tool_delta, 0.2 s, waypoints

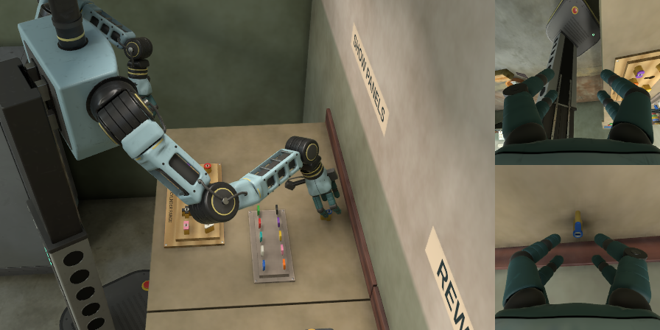R 229 1187 1104, 42 91 -2, 5 0 100, 46, tips 19 -31 131, 19 32 131, -19 31 131, -19 -31 131. L -353 1121 1404, -9 90 -42, 98 0 -21, 64, tips 18 40 131, 19 -40 131, -19 -40 131, -19 40 131. Base. Camera 1255, 0 68 73, 100 1 0

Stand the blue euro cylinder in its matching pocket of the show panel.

R506500511500500501488t500508500i500491500m500491500r500508500 L500500500500500500501t500500500i500500500m500500500r500500500 B500500500
